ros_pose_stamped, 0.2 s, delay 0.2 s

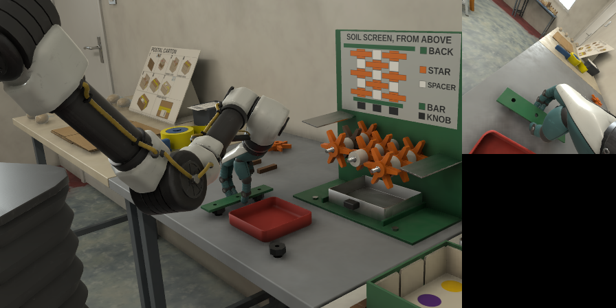R 554 -252 30, 0 3 -100, 56 83 2, 31, tips 15 23 124, 23 69 125, 7 69 125, -10 43 56, -22 42 50. Base. Camera -494 -660 480, 89 35 -30, 34 -94 -8
pose: {position: {x: 0.5541, y: -0.2522, z: 0.0300}, orientation: {x: -0.295, y: -0.955, z: -0.012, w: 0.005}}
gripper: {position: 0.0312}
thumb: {thumb_x: 0.0148, thumb_y: 0.0231, thumb_z: 0.1243}
index: {index_x: 0.0232, index_y: 0.0693, index_z: 0.1254}
middle: {middle_x: 0.0066, middle_y: 0.0694, middle_z: 0.1252}
ring: {ring_x: -0.0101, ring_y: 0.0432, ring_z: 0.0557}
little: {little_x: -0.0220, little_y: 0.0422, little_z: 0.0505}
base: {forward: 0.0000, left: 0.0000, turn_left: 0.000}

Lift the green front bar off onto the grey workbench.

pose: {position: {x: 0.5544, y: -0.2521, z: 0.0300}, orientation: {x: -0.303, y: -0.953, z: -0.012, w: 0.005}}
gripper: {position: 0.0434}
thumb: {thumb_x: 0.0146, thumb_y: 0.0165, thumb_z: 0.1244}
index: {index_x: 0.0234, index_y: 0.0766, index_z: 0.1254}
middle: {middle_x: 0.0066, middle_y: 0.0767, middle_z: 0.1253}
ring: {ring_x: -0.0102, ring_y: 0.0423, ring_z: 0.0576}
little: {little_x: -0.0218, little_y: 0.0412, little_z: 0.0519}
base: {forward: 0.0001, left: 0.0000, turn_left: 0.000}
